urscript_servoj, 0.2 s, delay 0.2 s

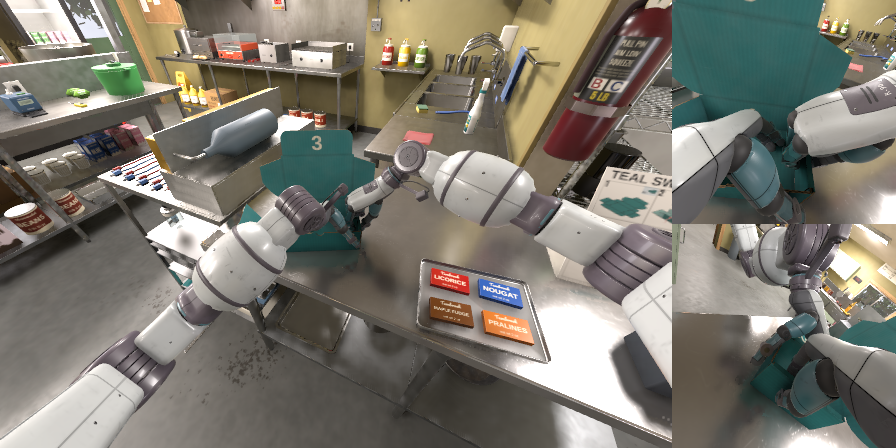R joints 92 39 -71 87 103 -66 -60, 751 -71 50, 10 6 -99, -12 99 5, 0, tips 23 51 152, 26 75 153, 9 57 78. L joints 60 24 -42 110 28 -80 86, 734 -33 43, 6 -60 -80, -93 -33 18, 101, tips 21 2 153, 30 -119 154, 6 -120 155. Torso joints 473. Base. Head 0 42. Camera 198 0 552, 75 0 -67, 0 -100 0
servoj([1.5990, 0.6762, -1.2444, 1.5195, 1.7897, -1.1465, -1.0389]) # right
rq_move(255) # right
set_thumb([0.023, 0.051, 0.152]) # right
set_index([0.026, 0.075, 0.153]) # right
set_middle([0.009, 0.057, 0.078]) # right
servoj([1.0521, 0.4249, -0.7331, 1.9230, 0.4834, -1.3941, 1.4960]) # left
rq_move(38) # left
set_thumb([0.021, 0.002, 0.153]) # left
set_index([0.030, -0.119, 0.154]) # left
set_middle([0.006, -0.120, 0.155]) # left
set_torso([0.473])
set_base([0.000, 0.000, 0.0000])
set_head([0.0013, 0.7327])

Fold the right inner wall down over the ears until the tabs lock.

servoj([1.5878, 0.6689, -1.2499, 1.5035, 1.7884, -1.1475, -1.0528]) # right
set_thumb([0.022, 0.055, 0.151]) # right
set_index([0.024, 0.072, 0.152]) # right
set_middle([0.009, 0.056, 0.078]) # right
servoj([1.0558, 0.4211, -0.7305, 1.9044, 0.4993, -1.3947, 1.4909]) # left
rq_move(25) # left
set_thumb([0.021, 0.003, 0.153]) # left
set_middle([0.003, -0.130, 0.154]) # left
set_torso([0.471])
set_base([0.000, 0.000, 0.0001])
